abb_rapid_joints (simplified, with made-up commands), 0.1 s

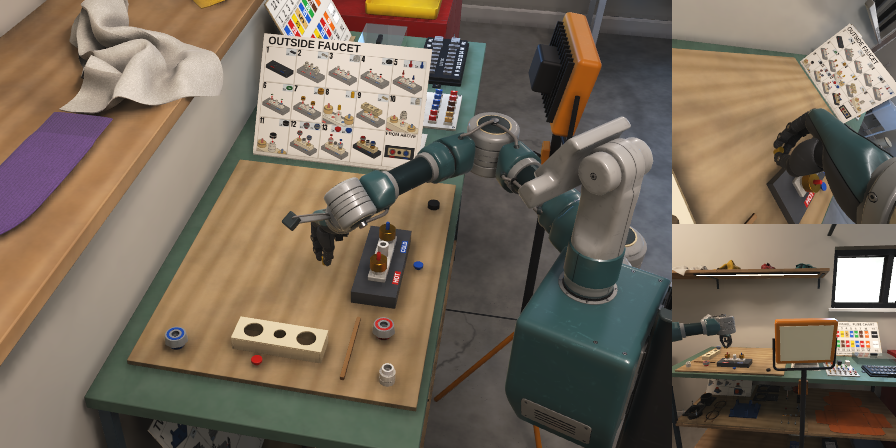R joints 95 36 -93 106 -122 101 -73, 568 -116 116, 0 -1 -100, 76 -65 1, 1, tips 15 38 124, 24 55 126, 6 53 125, -11 43 56, -22 42 51. Torso joints 677. Base. Camera -121 940 1152, 42 -67 -60, -85 -53 0
MoveAbsJ [94.7,36.1,-93.3,105.9,-122.0,101.0,-73.3], v10, fine, tool0;
g_MoveTo 1.3;
Set_thumb [14.6,38.0,124.1];
Set_index [24.3,55.4,125.7];
Set_middle [6.2,53.0,124.6];
Set_ring [-10.5,42.7,55.7];
Set_little [-22.2,42.1,50.9];
Set_torso [676.9];
Set_base [0.0,0.0,0.0];

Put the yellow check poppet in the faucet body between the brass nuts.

MoveAbsJ [95.7,45.2,-93.3,112.9,-121.8,100.8,-75.6], v400, fine, tool0;
g_MoveTo 0.5;
Set_thumb [16.7,48.3,120.9];
Set_index [22.2,47.4,122.8];
Set_middle [5.9,49.9,123.8];
Set_ring [-10.7,42.9,55.5];
Set_little [-21.7,41.8,51.1];
Set_base [-0.2,0.1,0.0];
